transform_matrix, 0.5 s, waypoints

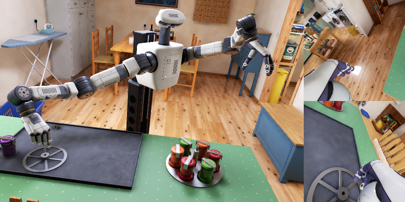R 95 -817 83, 1 0 -100, 99 10 1, 31, tips 15 15 124, 15 78 125, 6 44 74, -10 40 66, -21 39 60. L 629 -19 415, 0 0 -100, -100 0 0, 96, tips 15 12 123, 21 -106 124, 4 -106 125, -13 -107 122, -28 -104 102. Base. Camera 920 -1146 684, -57 71 -42, 75 65 9
right matrix: -0.104 0.995 0.010 0.095 0.995 0.104 0.004 -0.817 0.003 0.011 -1.000 0.083; gripper: 0.031; thumb: 0.015 0.015 0.124; index: 0.015 0.078 0.125; middle: 0.006 0.044 0.074; ring: -0.010 0.040 0.066; little: -0.021 0.039 0.060
left matrix: 0.001 -1.000 0.000 0.629 -1.000 -0.001 -0.001 -0.019 0.001 0.000 -1.000 0.415; gripper: 0.096; thumb: 0.015 0.012 0.123; index: 0.021 -0.106 0.124; middle: 0.004 -0.106 0.125; ring: -0.013 -0.107 0.122; little: -0.028 -0.104 0.102
base: 0.000 0.000 0.000

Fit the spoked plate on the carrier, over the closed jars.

right matrix: -0.104 0.995 -0.002 0.095 0.995 0.104 -0.002 -0.819 -0.002 -0.002 -1.000 0.054; thumb: 0.015 0.015 0.125; index: 0.016 0.078 0.126; ring: -0.010 0.040 0.067
left matrix: 0.001 -1.000 0.000 0.629 -1.000 -0.001 0.000 -0.019 0.000 0.000 -1.000 0.414
